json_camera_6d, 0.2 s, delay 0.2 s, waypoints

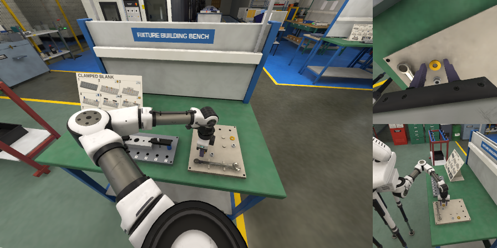R 84 135 632, 1 72 69, 31 -66 68, 43. Base. Head 8 44. Camera 548, 0 -72 -70
{"arm": {"position": [0.084, 0.135, 0.632], "rotation": [-0.951, -0.210, 0.225, 0.308, -0.662, 0.683], "gripper": 0.043}, "base": [0.000, 0.000, 0.000], "head": [0.139, 0.770]}

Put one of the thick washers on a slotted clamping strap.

{"arm": {"position": [0.084, 0.135, 0.632], "rotation": [-0.951, -0.218, 0.220, 0.309, -0.663, 0.681], "gripper": 0.003}, "base": [0.000, 0.000, 0.000], "head": [0.139, 0.770]}
